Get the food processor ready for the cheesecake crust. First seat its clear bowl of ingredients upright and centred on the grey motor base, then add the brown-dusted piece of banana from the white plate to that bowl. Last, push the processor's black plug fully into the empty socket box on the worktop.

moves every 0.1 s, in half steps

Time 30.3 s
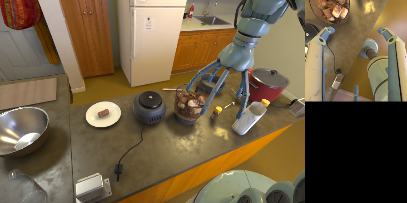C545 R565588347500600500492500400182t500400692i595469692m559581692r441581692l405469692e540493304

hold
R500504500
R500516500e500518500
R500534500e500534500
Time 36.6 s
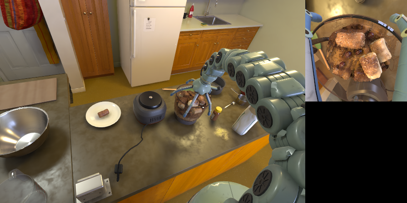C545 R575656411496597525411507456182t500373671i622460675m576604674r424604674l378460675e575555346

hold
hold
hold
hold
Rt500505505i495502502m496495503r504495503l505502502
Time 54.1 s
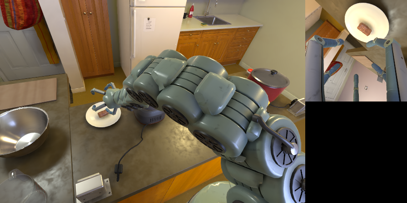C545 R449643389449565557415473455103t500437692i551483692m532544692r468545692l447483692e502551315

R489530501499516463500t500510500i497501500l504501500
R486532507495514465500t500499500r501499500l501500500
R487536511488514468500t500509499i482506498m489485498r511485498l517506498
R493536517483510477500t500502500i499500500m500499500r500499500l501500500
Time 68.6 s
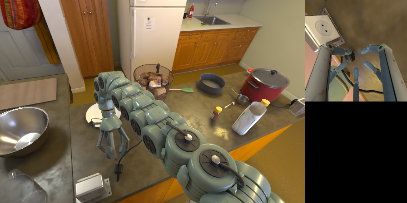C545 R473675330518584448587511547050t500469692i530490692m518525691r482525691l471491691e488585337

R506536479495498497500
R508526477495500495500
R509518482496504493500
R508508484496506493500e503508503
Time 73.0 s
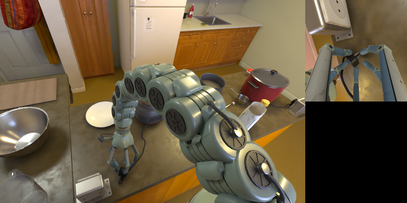C545 R481681318499591459571529564045t500471691i527491691m517523691r483524692l472491692e499564332

R502500494504502509500
R501498496503502505500
R500500500501500502500
hold
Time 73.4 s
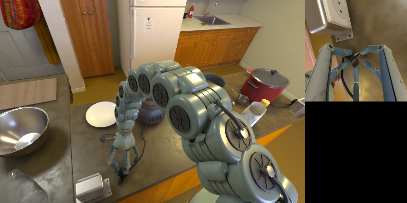C545 R481681318495592461570531564045t500471691i527491691m517523691r483524692l472491692e502562331

Rr501499499
hold
R499500498501500498500t500495500i504499500m503504500r498503499l496499500
R496498499r497504500
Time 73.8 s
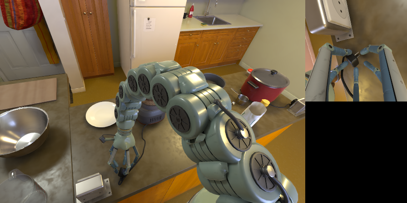C545 R481681318496592461570531564047t500470692i528491691m517524691r483524691l472491692e502562331

R496494499499498496500r497504500
R496494501499498496500
R496494501501498496500r500500501
R496494501501496496500
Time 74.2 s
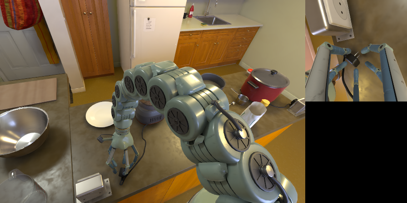C545 R481680318499592461570529565055t500467692i531490691m520527691r480528691l469490692e499562330

R496492501499496496500
R496494501499498496500
R498496501501498496500
hold
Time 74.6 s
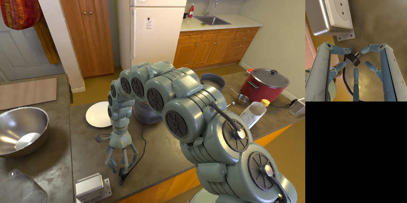C545 R480679318503592461569526567054t500467692i531490691m520527691r480527692l469490692e497561329

hold
R500502500497504495500
R501504498496506493500
R503506497496506491500
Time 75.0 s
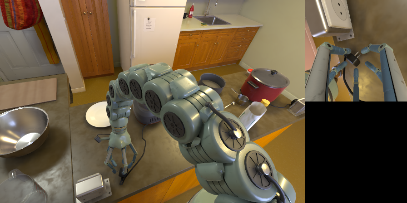C545 R480679318505591460572525565054t500467692i531490691m520527691r480527692l469490692e496563329

R505506495496506491500
R503506497496506491500
R501508498496506491500
R501508498496508491500
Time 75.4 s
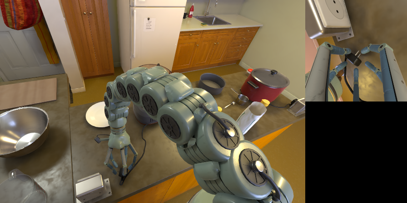C545 R481680317509590457576521561054t500467692i531490691m520527691r480527692l469490692e494566330

R503508495496508491500
R503506495496506491500
R501504496496504491500
R500504500
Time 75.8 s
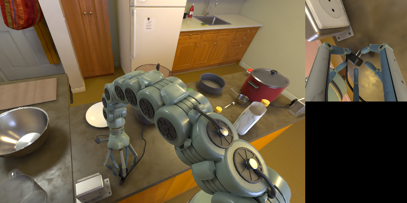C545 R482681316513588454580518557054t500467692i531490691m520527691r480527692l469490692e493569331

hold
hold
Rt500505500i495501500m497496500r504495500l505502500
hold
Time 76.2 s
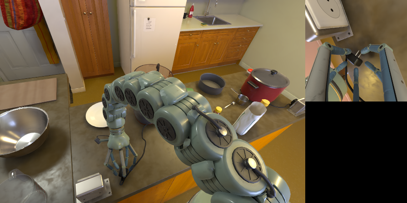C545 R482682316514588454580518557049t500469691i529491691m518525691r482524692l471491692e492570331

Rt500505500m497496500r504495499l505502500
Rt500505500i495501500m497496500r504495499l505502500
Rt500505500i495501500m497496500r503495500l505502500
Rt500505500m497496500l505502500
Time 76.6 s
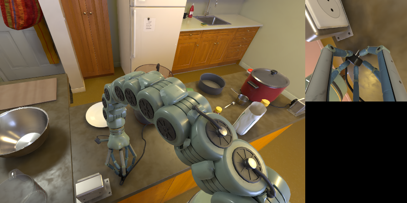C545 R482681316514588454580518557037t500475692i523493691m515520691r486519692l477493692e492570331

Rt500505500i495501500m497496500r500501500l505502500
Rt500500499i496501500m497496500l505502500
Rt500499499i495501500m500500499l501500499
Ri495501500l500500499
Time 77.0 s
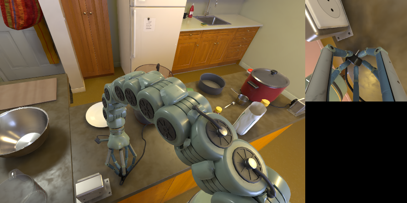C545 R482681316514588454580518557037t500475691i518494691m514519691r485520691l478493692e492570331

Ri496501500m500500499
Rt500499500i495502500
Rt500501500i497501499m499498500r502497499l504501499
Rt500507498i490503496m494492497r507491497l511504496
Rt500512496i483505492m490486494r511485493l518506493
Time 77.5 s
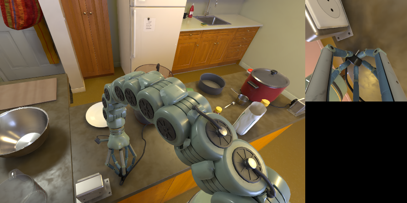C545 R482682316514588454580518557033t500477691i515495691m513518691r487518691l479493691e492570331

Rt500513496i480506491m488484493r512484493l520507492
hold
Ri480507491m490486495r510486494
hold
hold
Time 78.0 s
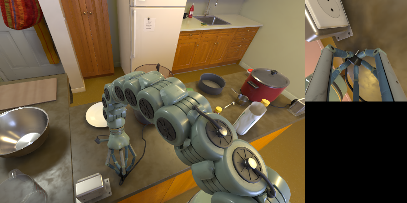C545 R482681316514588454580518557030t500478690i515495691m512517690r488517690l480493691e492570331

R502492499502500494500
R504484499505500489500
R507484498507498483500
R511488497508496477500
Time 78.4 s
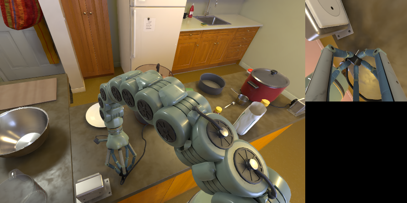C545 R483679316520588457581510558030t500478690i515495691m512517690r488517690l480493691e490568328

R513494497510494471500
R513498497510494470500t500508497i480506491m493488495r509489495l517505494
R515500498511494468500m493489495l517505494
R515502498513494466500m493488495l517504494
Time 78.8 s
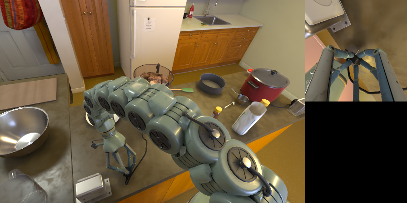C545 R487678316540585464578489561026t500480690i516495692m511515690r489515690l482494690e482572323

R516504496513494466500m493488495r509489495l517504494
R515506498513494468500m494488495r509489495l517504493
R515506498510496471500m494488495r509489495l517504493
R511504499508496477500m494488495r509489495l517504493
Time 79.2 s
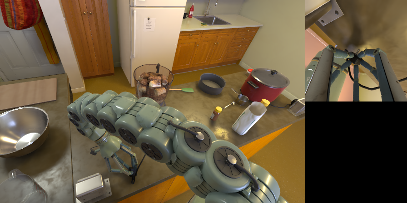C545 R492679316557577472572469562026t500480690i516495692m511515690r489515690l482494690e474581317

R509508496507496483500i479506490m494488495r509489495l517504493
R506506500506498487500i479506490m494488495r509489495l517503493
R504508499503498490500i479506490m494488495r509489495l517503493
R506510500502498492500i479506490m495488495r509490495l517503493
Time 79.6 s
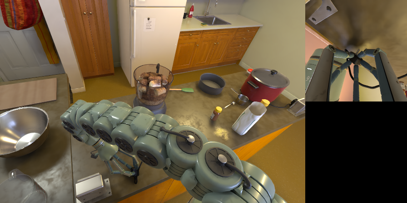C545 R494680316567571477566458562026t500480690i516495692m511515690r489515690l482494690e471587315

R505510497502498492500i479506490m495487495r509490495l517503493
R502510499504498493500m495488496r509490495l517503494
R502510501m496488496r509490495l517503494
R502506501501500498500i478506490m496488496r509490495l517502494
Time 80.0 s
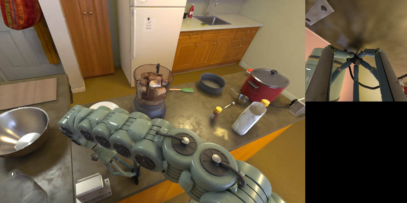C545 R495681316571568479563453562025t500480690i516495692m511515689r489515690l482494690e470591313

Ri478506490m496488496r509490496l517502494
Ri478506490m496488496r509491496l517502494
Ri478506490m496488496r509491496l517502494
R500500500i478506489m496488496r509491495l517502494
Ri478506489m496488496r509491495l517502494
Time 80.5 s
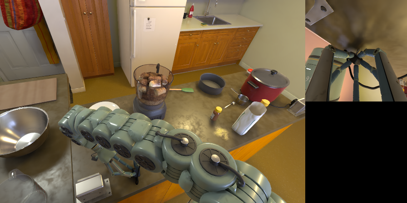C545 R495681316571567479563453562025t500480690i516495692m511514689r489515690l482494690e470592314

Ri478506489m497488496r508491495l517502494
Rt500509497i477506489m497488496r508491496l517501494
Ri477506489m497488496r508491496l516501494
R500500500i477506489m497488496r508492496l516501494
Ri477506489m497488496r508492496l516501494
Ri477506489m497488496r508492496l516501495
Ri477506489m497488496r508492496l516501495
Rt500507498i481505492m498490497r506494497l513501496
Rt500503499i493502497m499496499r502498499l505500499
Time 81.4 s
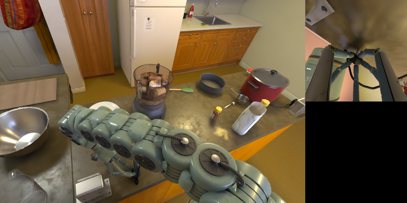C545 R494681316571567479563454562025t500480690i516495692m511514689r489515690l482494690e470592314

Rt500499500i501500500m500501500r500501500l499500500
Rt500499500m501501500r499501500
Rt500498500i501500500m502502500r499501500l498499500
Rt500498500i502499500m502502500r499502500l498499500
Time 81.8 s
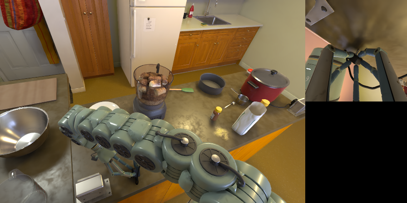C545 R494681316571567479563453562029t500478690i518494692m511516689r488517690l480494690e470592313

Rt500494500i506498499m503505500r497505500l494498500
Rt500490501i512496499m505507501r495507500l492497500
Ri510497500m505507502r495506501l493498501
Rt500497501
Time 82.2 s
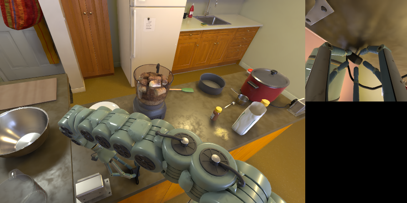C545 R495681316571567479563453562046t500469690i528491691m516522690r483523690l473491691e470592313

Rt500500501r498502501l498499501
Rm501501500
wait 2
R503502503495500503500t500498500i501500500m501502500r499502500l498499500
R505504505488500507500
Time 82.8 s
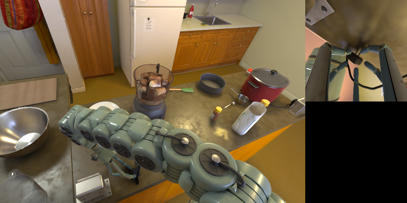C545 R495681316570568478563454563050t500469691i530490692m518525691r482525691l470490692e470592314

R506502510481502509500
R505500514478502513500i501500500e516502533
R505498514476502514500
R503498511476500514500
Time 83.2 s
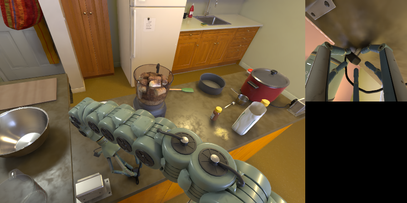C545 R495681317564569467567470568053t500467691i531490692m519526691r481526691l469490692e474592321

R505500512477500517500
R504500509480500520500
R503502503486498523500
R504502501490498524500
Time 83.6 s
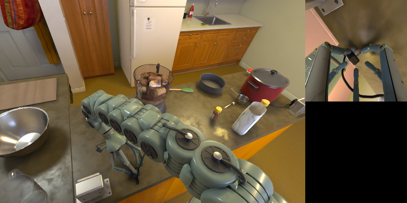C545 R496682318555572457569489571053t500467691i531490692m519526691r481526691l469490692e480590327

R504504501493498525500
R504502501495498526500
R504504499496498524500
R502504501496498524500
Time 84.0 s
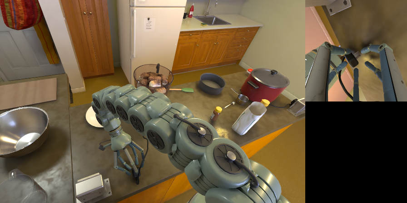C545 R496683318543578455569504572053t500467691i531490692m519526691r481526691l469490692e486582330

R502504499495500519500
R502502499496500514500
hold
hold
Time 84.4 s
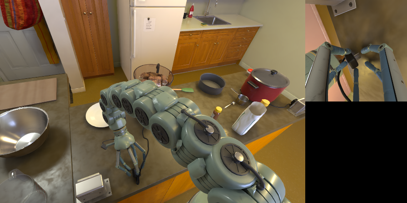C545 R496684318535581453568513572053t500467691i531490692m519526691r481526691l469490692e489578332

R499500502501500502500
hold
hold
hold
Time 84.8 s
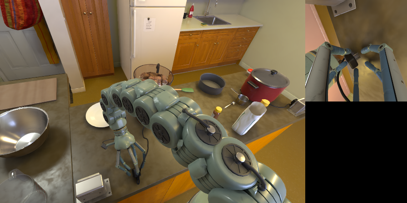C545 R496684318534582453567514573053t500467691i531490692m519526691r481526691l469490692e490578332

hold
R499498496504498501500
R498494493507494504500
R499490489510492509500
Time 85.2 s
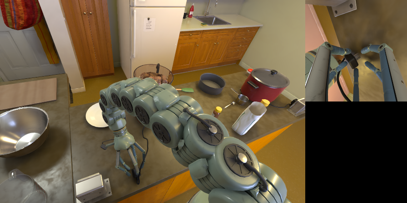C545 R495683318534583456566512574053t500467691i531490692m519526691r481526691l469490692e489575331

R501490490513492512500t500502500i498501500m499498500r501498500l502501500
R502488492515492512500t500504499i494502498m497496499r503496499l506502498
R504490493515490512500t500502500i497501500m499499500r501499500l502501500
R503492495513492512500t500501500i498501500m499499500r501499500l502501500
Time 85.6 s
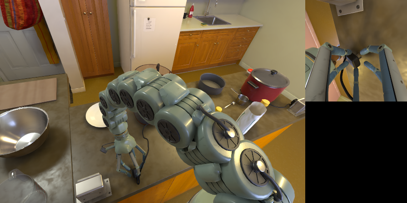C545 R495681316529590467560510579047t500470691i527491691m517524691r483524691l473491690e490565324

R505496495512494509500t500506499i492502498m495494498r505493498l507502499
R501496498509496506500t500512497i484505495m490487495r510486495l516505495
Rt500514496i481506494m488484494r512483494l519506494
R500500500501498502500t500497501i506498502m504505503r497504502l493498502
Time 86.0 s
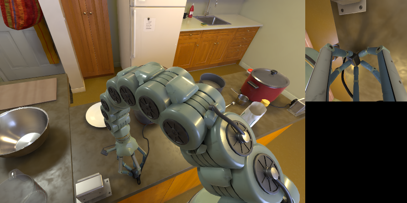C545 R496681316525593473557508582031t500475690i520494689m510514687r486519690l480494689e491560321

R500500500t500496502i509497503m507510505l491497503
Rt500495502i510497503m509512505r496506502l490497503
Rt500498501i504499501m503504501r498503501l496499501
Ri499500500m500500499r500501500l501500500
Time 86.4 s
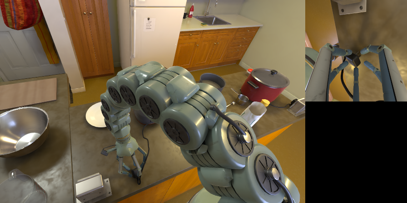C545 R496681316525593474556508582047t500471692i529491692m518524692r483524692l472491692e491560320

Rt500501499r501499499
R501500498502494501500
R502500494504482501500r501499500
R502500492504474501500
